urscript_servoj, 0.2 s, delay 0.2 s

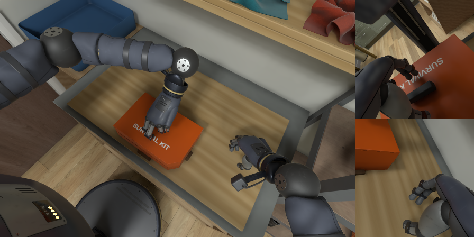R joints 87 77 -97 111 93 -45 -11, 495 -301 99, 1 0 -100, 73 68 1, 37, tips 14 21 124, 24 73 126, 6 73 125, -10 40 66, -21 39 60. L joints 84 3 -87 70 119 -104 -109, 434 -37 120, -1 0 -100, 100 0 -1, 69, tips 15 -5 124, 24 -89 125, 7 -89 125, -10 -41 64, -22 -40 57. Torso joints 646. Base. Camera 254 -207 642, 40 22 -89, 56 -83 4
servoj([1.5250, 1.3414, -1.6851, 1.9437, 1.6228, -0.7841, -0.2006]) # right
rq_move(156) # right
set_thumb([0.014, 0.021, 0.124]) # right
set_index([0.024, 0.073, 0.126]) # right
set_middle([0.006, 0.073, 0.125]) # right
set_ring([-0.010, 0.040, 0.066]) # right
set_little([-0.021, 0.039, 0.060]) # right
servoj([1.4709, 0.0608, -1.5223, 1.2241, 2.0805, -1.8212, -1.9048]) # left
rq_move(71) # left
set_thumb([0.015, -0.005, 0.124]) # left
set_index([0.024, -0.089, 0.125]) # left
set_middle([0.007, -0.089, 0.125]) # left
set_ring([-0.010, -0.041, 0.064]) # left
set_little([-0.022, -0.040, 0.057]) # left
set_torso([0.646])
set_base([0.000, 0.000, 0.0000])

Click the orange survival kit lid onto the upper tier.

servoj([1.5251, 1.3398, -1.6904, 1.9446, 1.6179, -0.7792, -0.1972]) # right
rq_move(154) # right
set_thumb([0.015, 0.020, 0.124]) # right
set_ring([-0.010, 0.040, 0.065]) # right
set_little([-0.022, 0.039, 0.060]) # right
servoj([1.5825, 0.1257, -1.5215, 1.3338, 2.2037, -1.8295, -1.8375]) # left
rq_move(70) # left
set_thumb([0.015, -0.004, 0.124]) # left
set_ring([-0.010, -0.041, 0.065]) # left
set_little([-0.022, -0.039, 0.059]) # left
set_torso([0.648])
set_base([0.000, 0.000, -0.0003])
